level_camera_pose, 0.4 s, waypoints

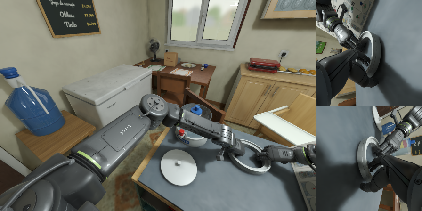R 499 523 300, 11 91 40, -97 0 25, 43, tips 13 12 104, 20 68 105, 5 68 105, -8 34 56, -18 33 50. L 354 523 338, 11 91 41, -97 0 26, 46, tips 13 -10 104, 20 -69 106, 5 -68 105, -9 -34 55, -18 -33 50. Base. Head 30 35. Camera 553, 0 58 81, 100 0 0
R625631325511591540403500525043t500500500i500500500m500500500r500500500l500500500 L589631335511591541403500526046t500500500i500500500m500500500r500500500l500500500 B500500500 E500500

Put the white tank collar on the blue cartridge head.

R625631325511590541403500525033t500505500i500493500m500494500 L589631335511591541403500526034t500494500i500506500m500506500r500500501
